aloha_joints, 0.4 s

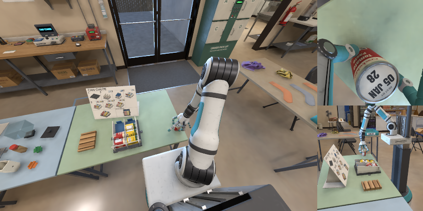R joints 29 37 126 33 32 -64, 405 -109 52, -2 34 -94, 100 7 1, 64, tips 0 -40 147, 113 -37 129, 24 33 147, -24 33 147, -113 -37 129. Torso joints 718. Base. Camera 16 166 879, 61 -16 -77, -26 -97 0
[0.510, 0.645, 2.198, 0.574, 0.567, -1.115, 0.41, 0.000, -0.040, 0.147, 0.113, -0.037, 0.129, 0.024, 0.033, 0.147, -0.024, 0.033, 0.147, -0.113, -0.037, 0.129, 0.718, 0.000, 0.000, 0.000]

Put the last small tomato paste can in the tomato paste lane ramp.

[0.510, 0.647, 2.198, 0.576, 0.566, -1.115, 0.23, 0.000, -0.031, 0.147, 0.113, -0.037, 0.129, 0.019, 0.027, 0.147, -0.018, 0.026, 0.146, -0.113, -0.037, 0.129, 0.718, 0.000, 0.000, 0.000]
